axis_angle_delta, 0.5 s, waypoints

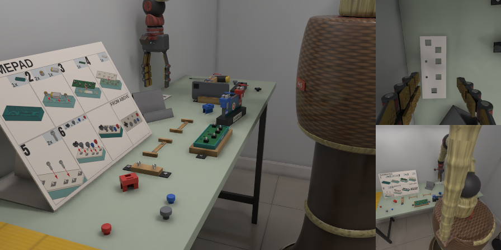R 627 -359 78, -1 1 -100, -91 42 2, 66. Base. Camera 587 939 382, -6 -94 -35, -100 6 0

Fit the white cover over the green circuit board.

position: 0.2 -1.2 -5.8; rotation: -0.20 -0.11 -0.97 2.0
base: 0.0 0.0 0.0
